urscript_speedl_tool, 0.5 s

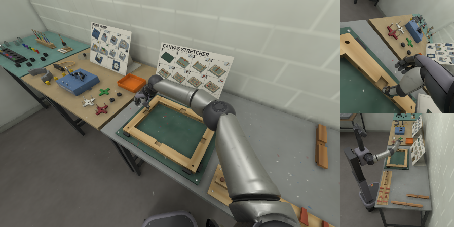R -147 517 495, 0 100 -1, -86 1 51, 54, tips 13 6 104, 18 72 105, 4 73 105, -10 73 102. Base. Head -8 49. Camera 585, 0 76 65, 100 0 0

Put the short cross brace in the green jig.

speedl(in_tool([0.001, 0.002, 0.000, 0.00, 0.00, 0.00]), a=5)
rq_move(82)
set_thumb([0.000, 0.000, 0.000])
set_index([0.000, 0.000, 0.000])
set_middle([0.000, 0.000, 0.000])
set_ring([0.000, 0.000, 0.000])
set_base([-0.025, -0.093, 0.002])
set_head([0.00, 0.00])
